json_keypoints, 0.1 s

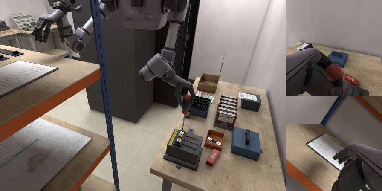R 536 -224 543, 26 -1 -97, 97 5 26, 96, tips 15 -12 123, 26 105 124, 5 106 125, -16 106 122, -40 102 103. L 432 390 293, 35 30 -89, 66 -75 0, 24, tips 15 -27 124, 22 -67 125, 5 -65 125, -12 -43 56, -28 -41 51. Base. Camera 1144 476 755, -79 -33 -52, -39 92 0
{"right": {"points": [505.0, -222.0, 658.8, 479.9, -226.9, 528.0, 591.8, -220.5, 557.7], "thumb": [15.0, -12.0, 123.1], "index": [25.9, 105.4, 124.4], "middle": [5.0, 106.3, 125.3], "ring": [-16.1, 106.2, 121.7], "little": [-39.7, 102.0, 103.2]}, "left": {"points": [390.2, 353.6, 399.7, 446.2, 373.1, 293.0, 417.0, 406.5, 293.1], "thumb": [15.4, -26.6, 124.1], "index": [22.2, -66.5, 124.8], "middle": [5.0, -65.5, 124.5], "ring": [-11.8, -43.2, 55.6], "little": [-27.8, -40.5, 50.8]}, "base": [0.0, 0.0, 0.000]}

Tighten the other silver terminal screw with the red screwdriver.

{"right": {"points": [505.0, -221.9, 658.9, 480.0, -226.8, 528.0, 591.9, -220.5, 557.8]}, "left": {"points": [390.2, 353.6, 389.7, 441.2, 378.8, 283.1, 422.0, 400.8, 283.1], "thumb": [20.0, -62.8, 109.0], "index": [21.2, -47.4, 118.6], "middle": [5.0, -47.9, 116.1], "ring": [-11.6, -43.3, 55.6], "little": [-27.6, -40.6, 50.8]}, "base": [-0.1, 0.0, 0.000]}
